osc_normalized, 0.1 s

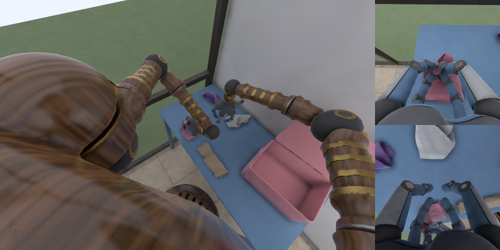R 666 158 909, -1 0 -100, -100 -9 1, 38, tips 0 -29 179, 29 0 179, 0 29 179, -28 -1 179. L 517 331 885, 26 71 -65, 82 19 54, 16, tips 0 16 179, 17 -2 179, 0 -19 177, -17 2 177. Base. Head 35 58. Camera 95 42 1684, 43 30 -85, 57 -82 0

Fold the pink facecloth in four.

[0.000, 0.000, 0.000, 0.000, 0.000, 0.000, 0.61, 0.000, 0.000, 0.000, 0.000, 0.000, 0.000, 0.000, 0.000, 0.000, 0.000, 0.000, 0.000, -0.010, -0.035, -0.032, 0.000, 0.000, 0.000, 0.99, 0.000, 0.000, 0.000, 0.000, 0.000, 0.000, 0.000, 0.000, 0.000, 0.000, 0.000, 0.000, 0.000, 0.000, 0.000, 0.000, 0.000]
